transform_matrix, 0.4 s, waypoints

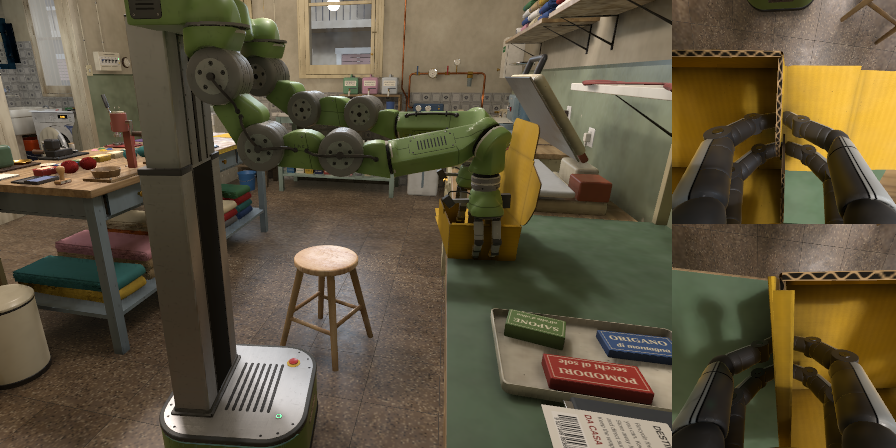R 664 -209 840, 7 0 -100, 3 100 0, 3, tips 18 -9 143, 18 10 143, -18 9 143, -18 -10 143. L 669 12 846, -3 -2 -100, 6 100 -2, 0, tips 19 3 145, 18 -10 139, -18 -7 139, -18 7 139. Base. Camera 405 -1128 1218, -8 94 -33, 100 8 0
right matrix: -0.997 0.032 0.067 0.664 0.032 0.999 0.000 -0.209 -0.066 0.002 -0.998 0.840; gripper: 0.003; thumb: 0.018 -0.009 0.143; index: 0.018 0.010 0.143; middle: -0.018 0.009 0.143; ring: -0.018 -0.010 0.143
left matrix: -0.998 0.063 -0.028 0.669 0.064 0.998 -0.017 0.012 0.027 -0.018 -0.999 0.846; gripper: 0.000; thumb: 0.019 0.003 0.145; index: 0.018 -0.010 0.139; middle: -0.018 -0.007 0.139; ring: -0.018 0.007 0.139
base: 0.000 0.000 0.000

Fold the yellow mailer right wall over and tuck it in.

right matrix: -0.997 0.033 0.067 0.664 0.033 0.999 0.000 -0.211 -0.067 0.002 -0.998 0.839; gripper: 0.000; thumb: 0.018 0.010 0.133; index: 0.018 -0.018 0.127; middle: -0.018 -0.018 0.127; ring: -0.018 0.019 0.126
left matrix: -0.997 0.063 -0.036 0.668 0.064 0.998 -0.017 0.012 0.035 -0.019 -0.999 0.842; thumb: 0.019 -0.013 0.135; index: 0.018 0.005 0.132; middle: -0.018 0.005 0.132; ring: -0.018 -0.005 0.133
base: 0.000 0.000 -0.001
